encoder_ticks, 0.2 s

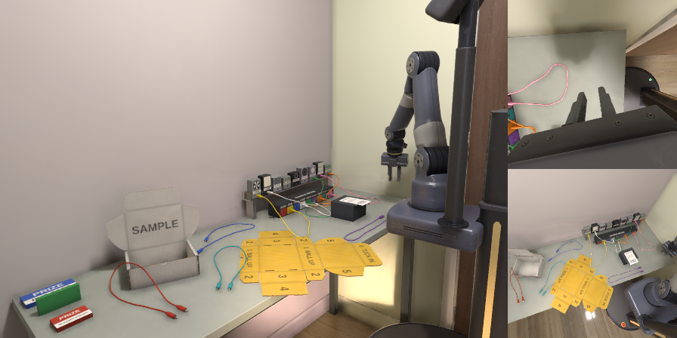R joints 40 22 118 -13 30 47, 306 -238 139, 6 -20 -98, -97 -24 -1, 25. Torso joints 530. Base. Camera -391 1384 549, 69 -69 -20, -71 -70 -4
2500,2297,3391,1898,2394,2586,25,530,0,0,2048

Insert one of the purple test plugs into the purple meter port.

2571,2294,3405,1891,2396,2624,25,530,0,0,2048
